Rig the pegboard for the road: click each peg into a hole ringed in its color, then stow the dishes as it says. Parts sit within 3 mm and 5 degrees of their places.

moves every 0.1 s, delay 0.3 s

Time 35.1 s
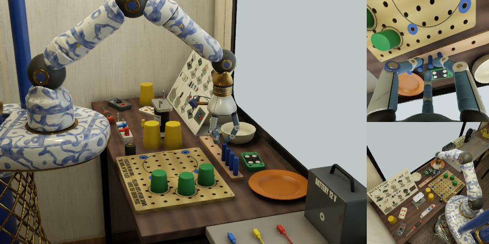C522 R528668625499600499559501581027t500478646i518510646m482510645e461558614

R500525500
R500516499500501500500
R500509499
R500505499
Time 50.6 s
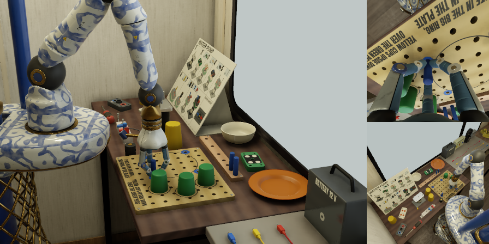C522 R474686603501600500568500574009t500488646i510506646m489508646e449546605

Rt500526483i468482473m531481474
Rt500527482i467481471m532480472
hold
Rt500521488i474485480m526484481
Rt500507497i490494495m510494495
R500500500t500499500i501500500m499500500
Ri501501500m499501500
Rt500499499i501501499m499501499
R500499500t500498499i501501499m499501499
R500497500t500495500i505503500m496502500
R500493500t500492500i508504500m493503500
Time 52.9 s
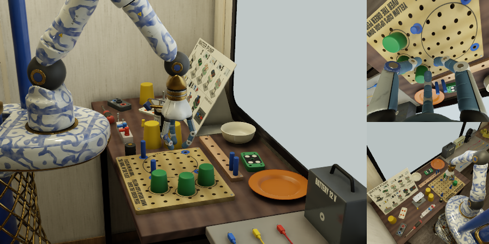C522 R492665607500600500568500573030t500477646i520511646m480512646e440540608

R546502510
R545505510
R544509510
R538518508
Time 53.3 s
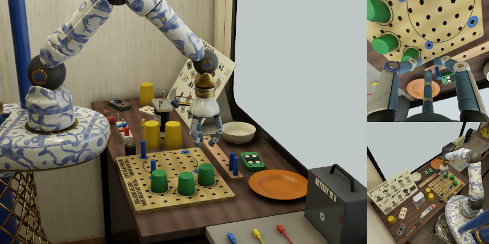C522 R515664612499600500568501574030t500477646i520511646m480512646e452548609

R530528506
R516533503
R504533501
R500525500
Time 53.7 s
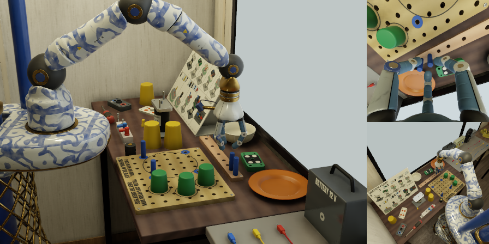C522 R533670615499600500568501573030t500477646i520511646m480512646e464562611

R500517500
R500509500
R499505500
hold
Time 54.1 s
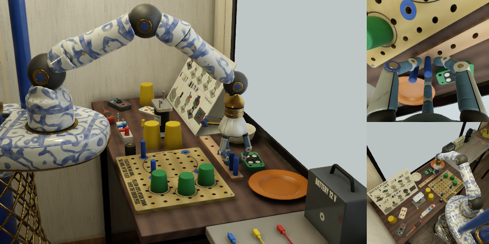C522 R536682616500600500568501573030t500477646i520511646m480512646e470572612

hold
hold
R501501499t500504500i496498500m504498500
R501503499
Rt500504500m504498500
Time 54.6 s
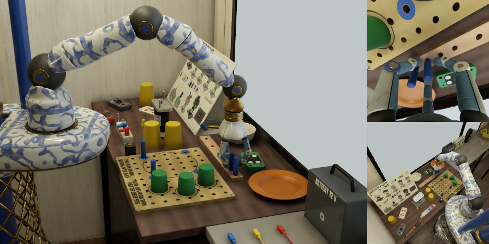C522 R536685616500600500568500574030t500477646i520511646m480512646e471573612

Rt500504500i496498500m504497500
Rt500504500i496498500m504497500
Rt500504500i496498500m504497500
R500499500t500504500i496497500m504498500
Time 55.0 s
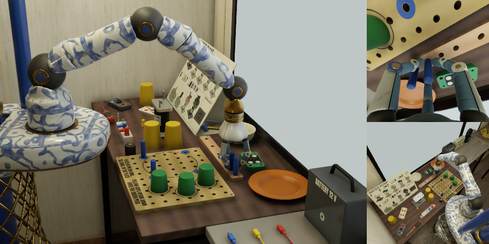C522 R536686616500600500568500574022t500481646i516510646m484510646e471574612

R500497500t500504500i498499500m501500500
R500493500t500505498i493496496m508496496
R499488501t500515491i480488486m521488486
R494481505t500523484i470482475m531482474
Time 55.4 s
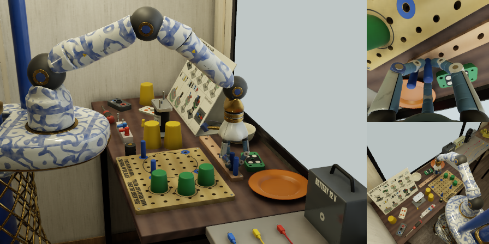C522 R536685616500600500568500574014t500485647i513508647m487507647e471574612

R488476510500501500500t500525483i468482473m532481472
R479479518t500524484i469482474
R473487524500502501500
R470492527500502501500
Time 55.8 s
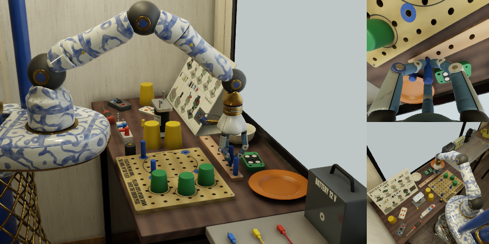C522 R534679617500600500568500573010t500488645i511507645m489507646e469570612

R469496527500502501500
R469498527500502501500
R469500528
R469502527500502500500
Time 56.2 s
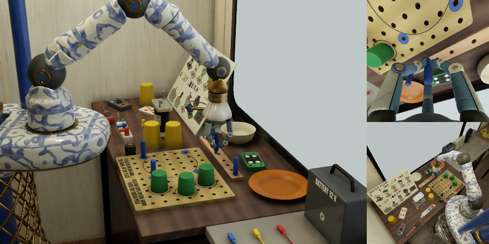C522 R523673628500600500570500572010t500488645i511507645m489507646e462559617

R469503526
R472506525500502501500
R476510522
R484513514500501501500
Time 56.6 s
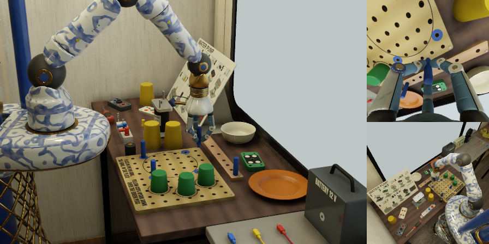C522 R509674640501600499572500569010t500488645i511507645m489507646e456552624

R493513506
R498510501501501500500
R500506500
R500503500500500500500i469483474
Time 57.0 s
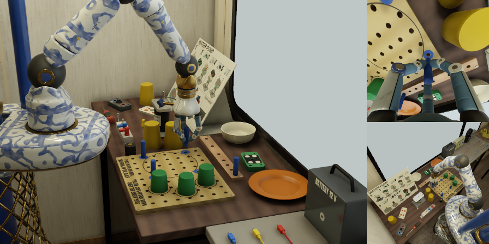C522 R500679648500600499573501568010t500488645i511507645m489507646e454551630

hold
hold
hold
R500501500
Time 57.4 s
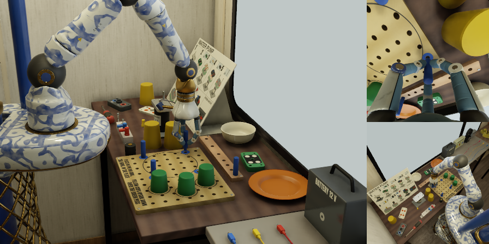C522 R500681648500600500574500568010t500488645i511507645m489507646e455553631

R501502499
R501503499
R500504500
R500504500
R500504500
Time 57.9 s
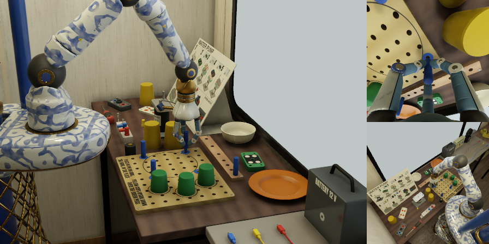C522 R500682648500600500574500568010t500488645i511507645m489507646e456553631

R500503500
R500504500
hold
hold
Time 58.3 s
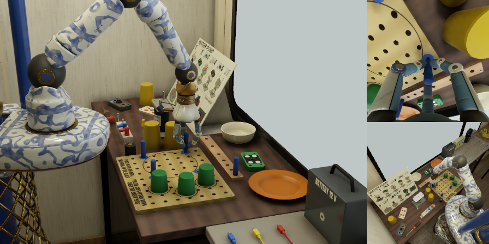C522 R500684648500600500574500568010t500488645i511507645m489507646e457554631

R499505500
R499508500
R499510500
R499512500
R499513500
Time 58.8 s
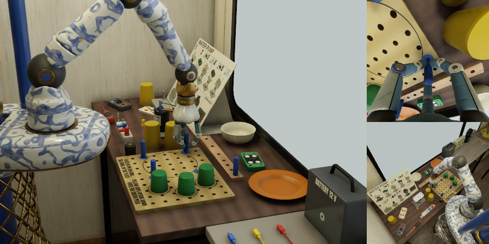C522 R500684648500600500574500568010t500488645i511507645m489507646e457555631

R500511500
R500510500
Ri470482475m531482475
R500506500
